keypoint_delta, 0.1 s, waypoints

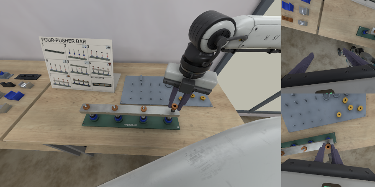R 135 332 218, 0 100 0, 93 0 -38, 25. L -526 223 74, 0 100 0, 94 0 34, 128. Base. Head -20 50. Camera 480, 0 77 64, 100 0 0

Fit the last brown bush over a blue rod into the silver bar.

R501506499523499493477499511 L501500500 B500500500 E501500
